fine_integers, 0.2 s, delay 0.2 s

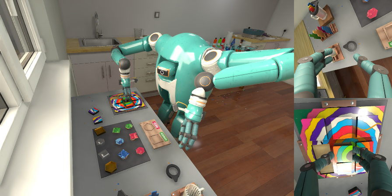R 335 -151 36, 2 8 -100, 19 98 8, 42, tips 0 -29 145, 12 30 146, -12 30 146. L 379 407 165, 42 19 -89, -56 -72 -42, 52, tips 0 35 145, 12 -34 146, -12 -34 146. Base. Camera 726 634 598, -49 -68 -54, -83 56 6
33491,-15147,3630,2957,31165,1304,4199,0,-2935,14525,1152,2968,14632,-1151,2982,14620,37872,40695,16546,-25894,9584,-4853,5175,0,3517,14541,1151,-3351,14618,-1152,-3386,14629,0,0,0

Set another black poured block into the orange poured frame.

33446,-15245,3001,2947,31090,1555,2716,0,-1881,14291,1152,2179,14468,-1151,2193,14457,37891,40737,16528,-25896,9580,-4848,5178,0,3578,14545,1152,-3315,14624,-1151,-3419,14634,5,-1,1
